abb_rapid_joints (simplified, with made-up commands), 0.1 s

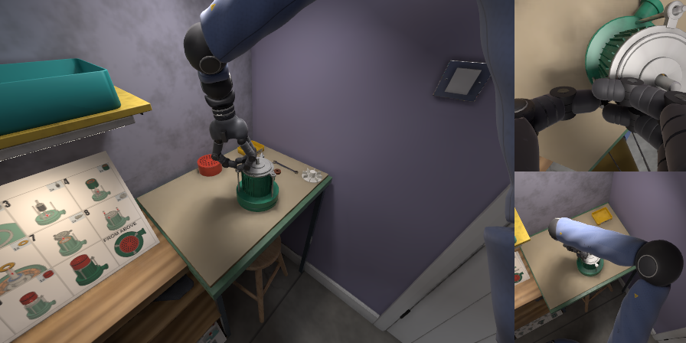R joints 140 10 -132 111 -54 35 -72, 682 -29 160, 2 -14 -99, -29 -95 12, 0, tips 0 -11 159, 15 1 156, -15 13 161. Torso joints 525. Base. Head -8 36. Camera 142 -15 536, 80 -12 -59, -15 -99 0
MoveAbsJ [140.0,10.0,-131.7,111.2,-54.4,34.9,-71.6], v10, fine, tool0;
g_MoveTo 0.0;
Set_thumb [0.0,-11.3,158.6];
Set_index [15.2,1.3,155.5];
Set_middle [-15.2,13.4,161.3];
Set_torso [525.5];
Set_base [0.0,0.0,0.0];
Set_head [-8.4,36.2];

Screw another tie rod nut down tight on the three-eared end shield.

MoveAbsJ [138.3,11.3,-129.2,110.8,-57.9,34.2,-68.4], v100, fine, tool0;
Set_thumb [0.0,4.3,147.6];
Set_index [15.2,-4.1,152.8];
Set_middle [-15.2,-3.9,151.2];
Set_base [0.0,-0.1,0.0];
Set_head [-8.3,36.2];
